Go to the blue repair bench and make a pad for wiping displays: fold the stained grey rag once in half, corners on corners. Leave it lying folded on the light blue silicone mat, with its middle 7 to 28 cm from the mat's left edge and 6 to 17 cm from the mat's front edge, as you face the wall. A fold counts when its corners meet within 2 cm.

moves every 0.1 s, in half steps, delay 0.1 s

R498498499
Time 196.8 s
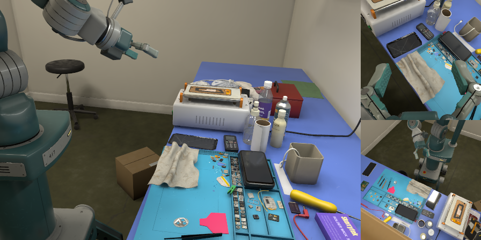C525 R482537419570551551568477430070

B499503497
B497511488
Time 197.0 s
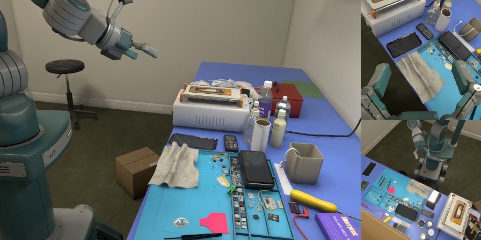C525 R482537418570551550568477430070

B494523476
B491535464
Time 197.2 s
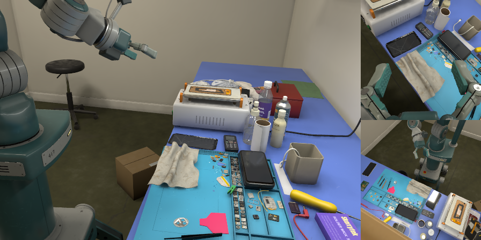C525 R480537418571551548565477428070

B489545455
B488552446
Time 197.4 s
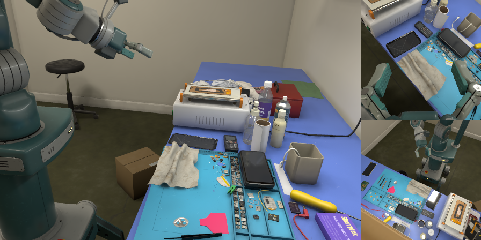C525 R477537421574551544560477424070

B487558439
B486562433
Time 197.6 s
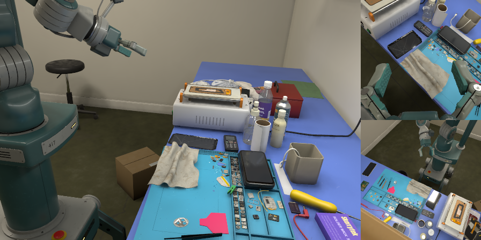C525 R474537426578551537553477419070

B486564431
B487564432
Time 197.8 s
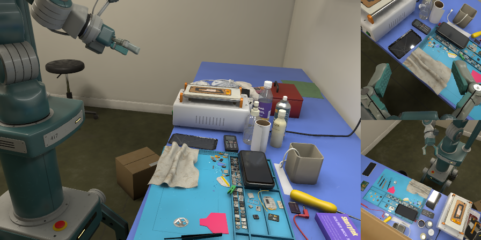C525 R471537430581551528545477414070

B487563432
B487559437
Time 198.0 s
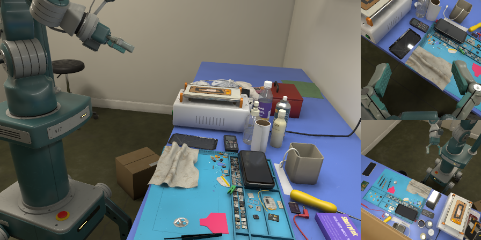C525 R468537435584551520536477410070

B488553444
B489546451
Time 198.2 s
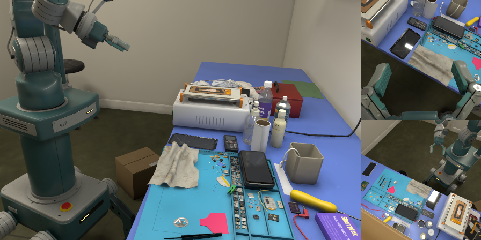C525 R466537439585551512528477407070

B491536460
B493526471
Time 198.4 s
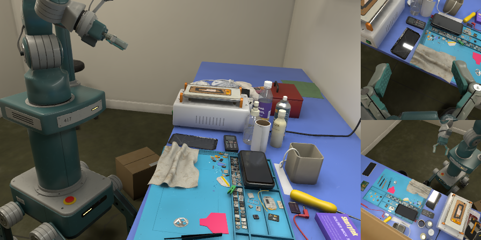C525 R465537443586551507522476405070

B496514484
hold
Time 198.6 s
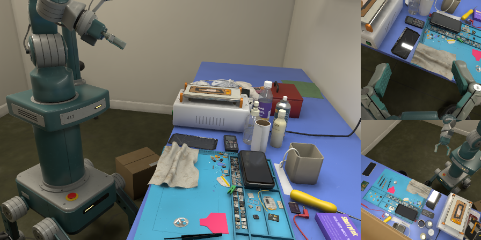C525 R464537444586551505519476405070

hold
hold
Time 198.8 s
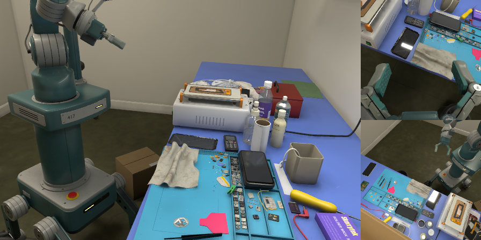C525 R464537443586551505519477405070

hold
hold
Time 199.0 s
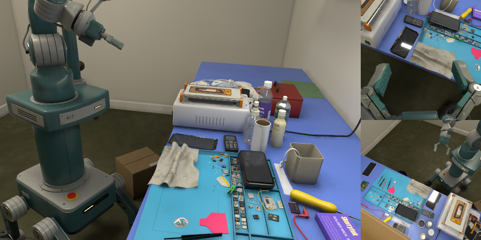C525 R463537443586551505519477405070

hold
hold
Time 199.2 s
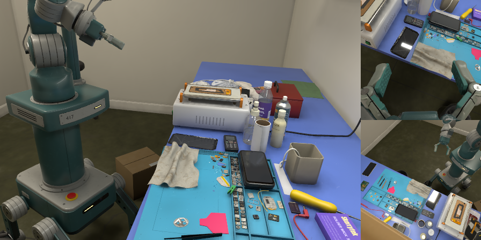C525 R464537443586551505519477405070

hold
hold
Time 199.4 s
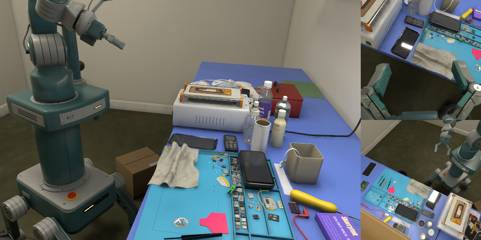C525 R464537444586551505519477405070

R507508495503502500490
R515522489506504502500
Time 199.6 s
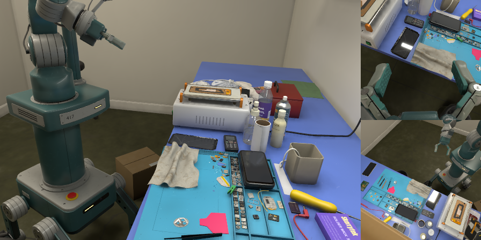C525 R465538443586551505519477404069

R524540483510506503500
R533554478515508504500
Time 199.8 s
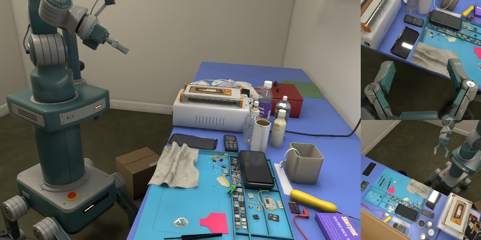C525 R467542441585552505517481403060

R543566473515510507500
R549574468514512509500
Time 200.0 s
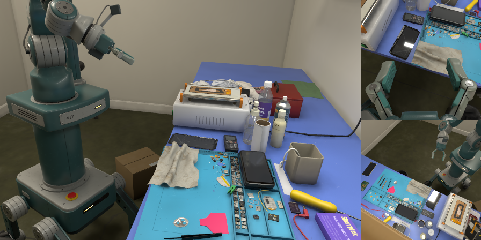C525 R472550439584554505514487402060

R549578468512514507500
R549578468511514509500
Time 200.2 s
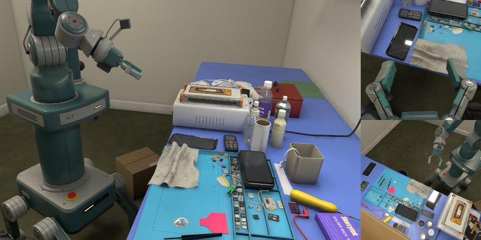C525 R478558435583556504510492401060

R549578468510514510500
R549578465507514511500
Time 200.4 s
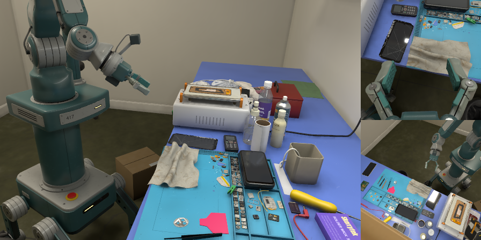C525 R483567432581559502505497400060

R548578467505516509500
R549578468504516511500
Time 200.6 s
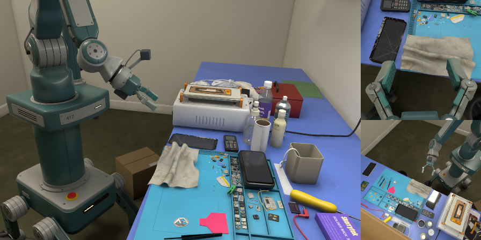C525 R489576428578562499500499400060

R551576467502514510500
R549574468501514508500
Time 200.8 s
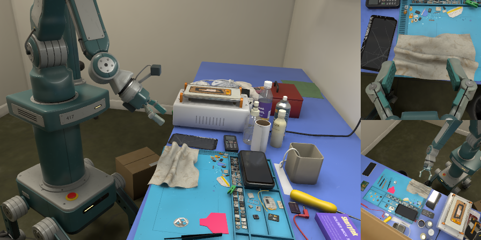C525 R495585424576565496495500400060

R546568476499512507500
R544562484499508504500
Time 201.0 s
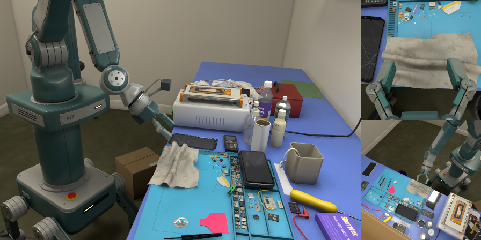C525 R500593422573568493490500400060

R543554491
R539548493
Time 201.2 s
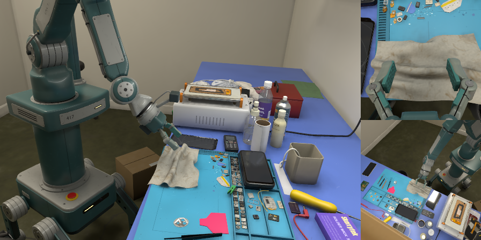C525 R505599421573568492489500401060

R532536495500500500500
R521524497
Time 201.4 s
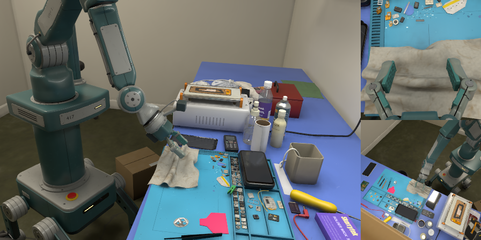C525 R509604420573568492489500401060

R508510499
hold
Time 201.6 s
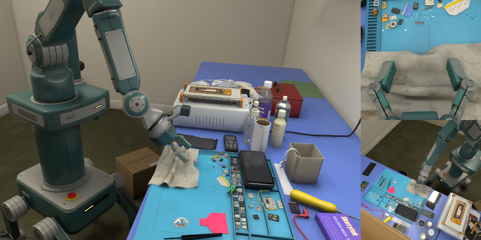C525 R510606420573568492489500401060

hold
hold
hold
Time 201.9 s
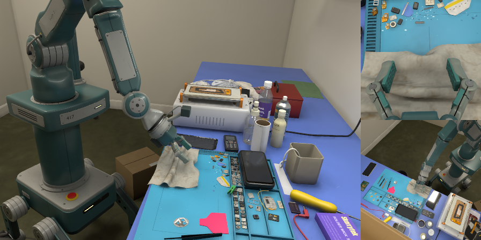C525 R510606420573568492489500401060

R497494500
hold
R497494500
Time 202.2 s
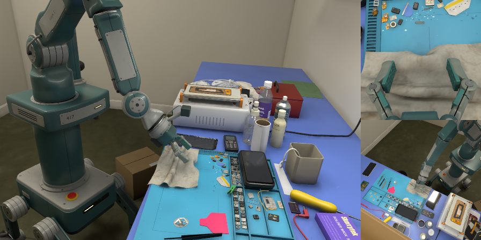C525 R510605420573568492489500401060

hold
hold
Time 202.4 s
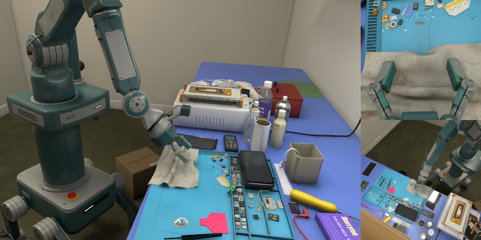C525 R510605420573568492489500401060

hold
R500498500
R503502500
R504504498
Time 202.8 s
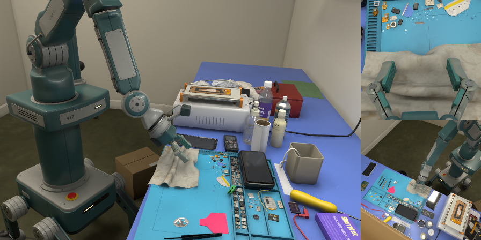C525 R510605420573568492489500401060

R505506497
R507504498
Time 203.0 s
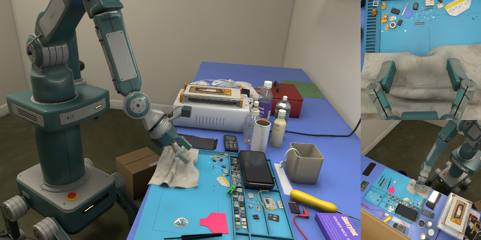C525 R511606419573568492489500401060

R507504498
R507504498
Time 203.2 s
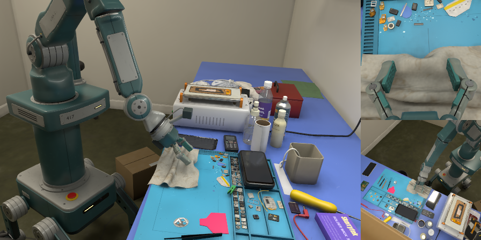C525 R512607419573568492489500401060

R505506497
R504504498
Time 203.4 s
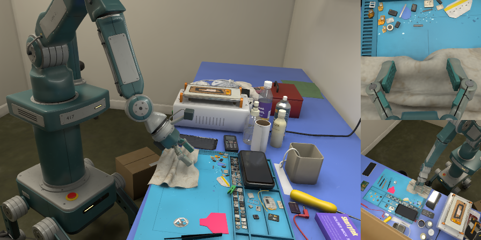C525 R512608419573568492489500401060

R505504497
R507504498
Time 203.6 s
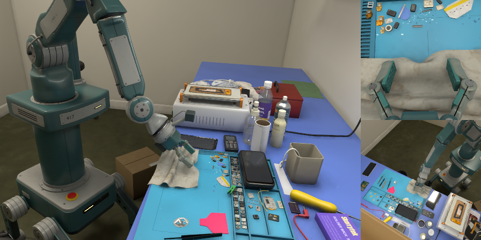C525 R513609419573568492489500401060

R507506498
R506506499
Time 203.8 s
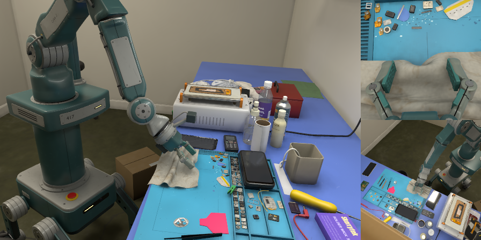C525 R514609418573568492489500401060

R504504498
R505504497
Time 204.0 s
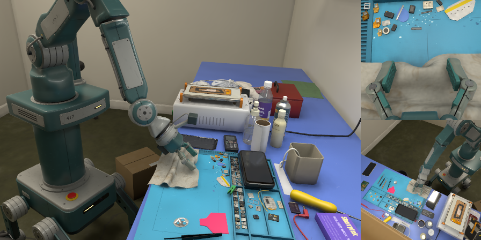C525 R515611418573568492489500401060

R505504497
R504506498
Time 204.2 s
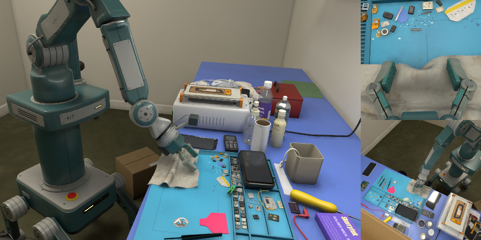C525 R516611418573568492489500401060

R501506498
R500508500
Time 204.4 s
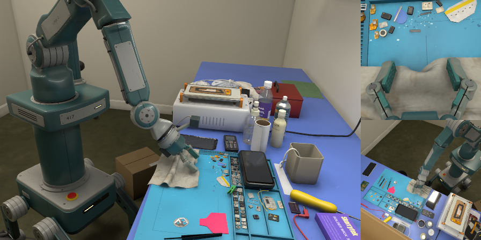C525 R516612418573568492489500401060

R499508502
R499496502
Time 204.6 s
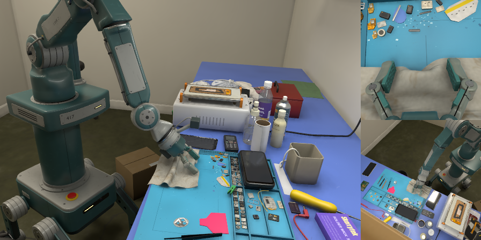C525 R516613417573568492489500401061

hold
hold
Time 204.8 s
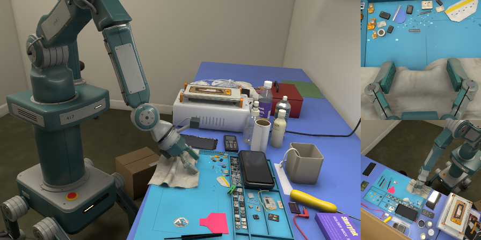C525 R516612418573568492489500401060

hold
hold
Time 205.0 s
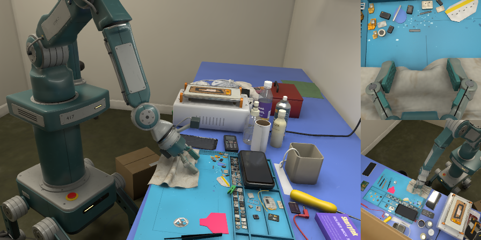C525 R516613418573568492489500401060

hold
R502500501
R506502499
R517500498
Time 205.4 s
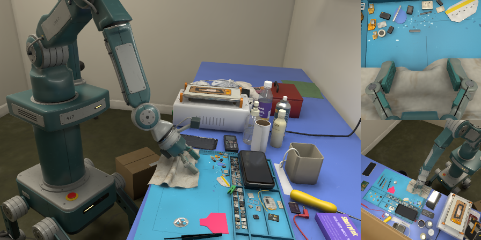C525 R517613418573568492489500401061

R528500497
R533500498
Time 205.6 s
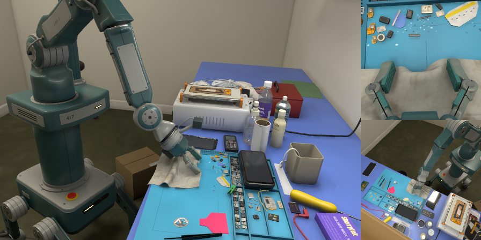C525 R520613417573568492489500401061

R533500498
R524500499
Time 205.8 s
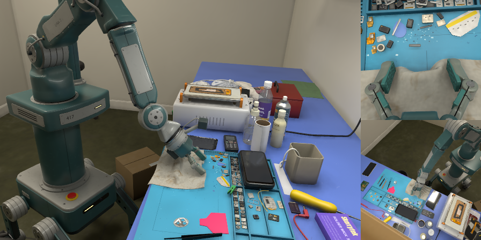C525 R523613417573568492489500401061

R513498500500500500497
R506490499500500500508
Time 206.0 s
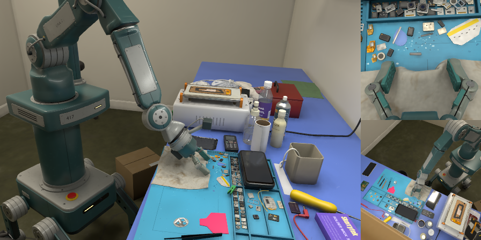C525 R525613417573568492489500401060

R500480500500500500510
R498482499
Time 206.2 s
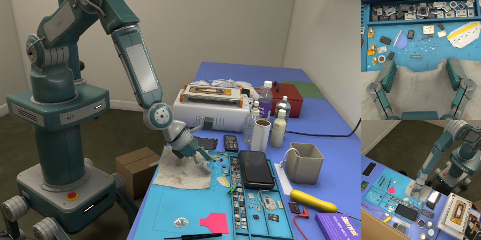C525 R525611417573568492489500401065

R497490500500500500496
hold
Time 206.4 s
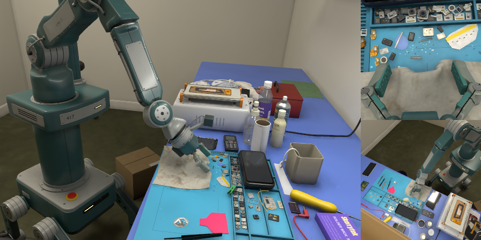C525 R525610417572568492489500401069

hold
hold
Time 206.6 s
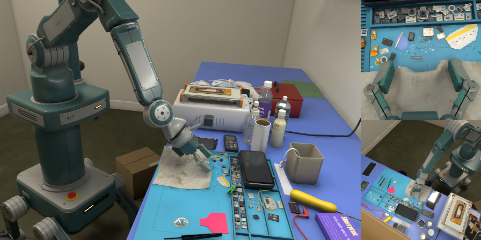C525 R525610417572568492489500401061

hold
R500480500500500500461
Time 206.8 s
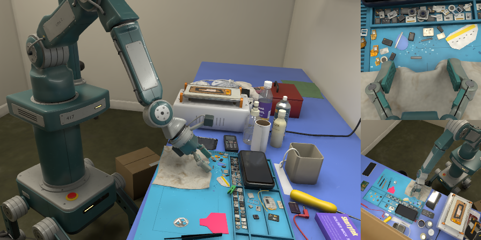C525 R525610417572568492489500401061

R497464500
R481450505500500497500
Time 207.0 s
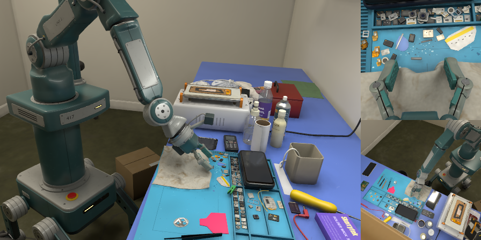C525 R525607417572568492489500401039

R462444508499500494500
R446446512501500493500
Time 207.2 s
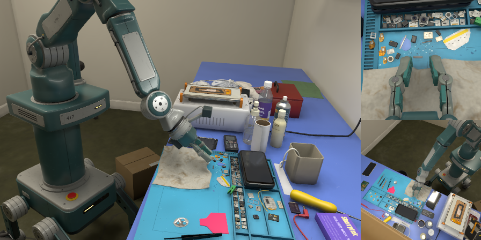C525 R521601418574567491489500401022

R437456513499500494500
R447468511499500494500
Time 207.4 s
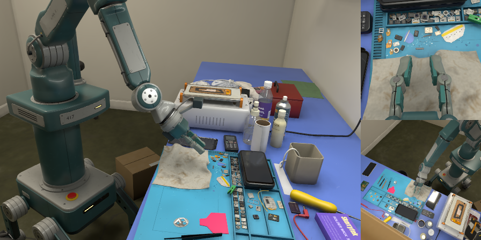C525 R515597419575565491489500401022

R464476506
R483488504
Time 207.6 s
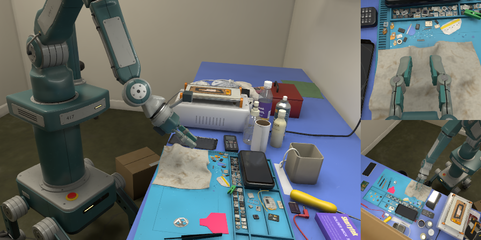C525 R511594420576564491488500401022

hold
hold
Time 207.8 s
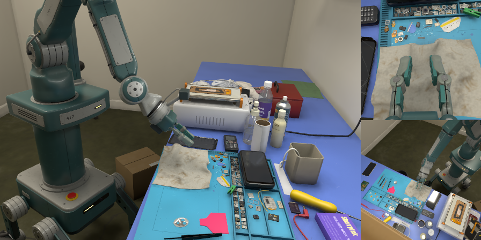C525 R510594420576564491489500401022

R497498500
R497498503
R497502513501500498500
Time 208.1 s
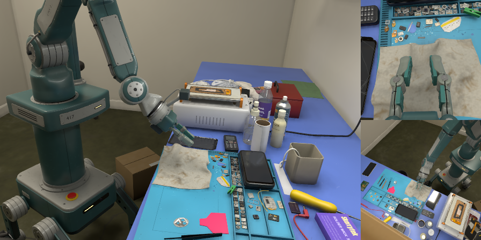C525 R510594420576564491489500401022

R497508529
R495518547504502498500
